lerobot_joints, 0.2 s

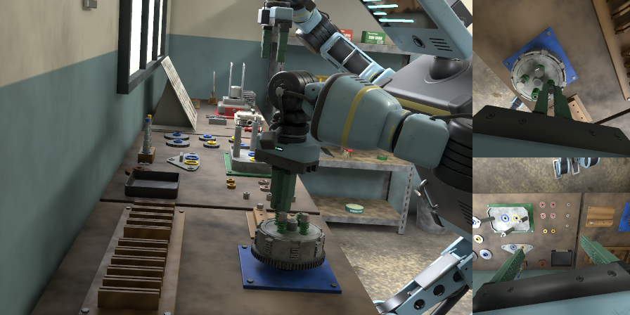R joints 169 49 -97 92 -58 115 -131, 458 -295 362, 0 0 -100, 0 100 0, 110. L joints 126 32 -80 86 91 -100 -94, 583 176 122, 0 -2 -100, 53 -85 2, 12. Torso joints 286. Base. Camera 946 1064 434, -28 -93 -24, -96 27 8
{"right_j1.pos": 168.8, "right_j2.pos": 48.9, "right_j3.pos": -96.8, "right_j4.pos": 92.3, "right_j5.pos": -58.4, "right_j6.pos": 114.7, "right_j7.pos": -131.3, "right_grip.pos": 100, "left_j1.pos": 126.0, "left_j2.pos": 32.4, "left_j3.pos": -80.3, "left_j4.pos": 86.2, "left_j5.pos": 91.0, "left_j6.pos": -99.6, "left_j7.pos": -94.2, "left_grip.pos": 11, "t1.pos": 286.5, "forward.pos": 0.0, "left.pos": 0.0, "turn_left.pos": 0.0}

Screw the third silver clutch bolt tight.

{"right_j1.pos": 168.8, "right_j2.pos": 48.9, "right_j3.pos": -96.8, "right_j4.pos": 92.3, "right_j5.pos": -58.4, "right_j6.pos": 114.7, "right_j7.pos": -131.2, "right_grip.pos": 100, "left_j1.pos": 126.1, "left_j2.pos": 32.4, "left_j3.pos": -80.2, "left_j4.pos": 86.0, "left_j5.pos": 91.0, "left_j6.pos": -99.7, "left_j7.pos": -93.9, "left_grip.pos": 22, "t1.pos": 286.5, "forward.pos": 0.0, "left.pos": 0.0, "turn_left.pos": 0.0}
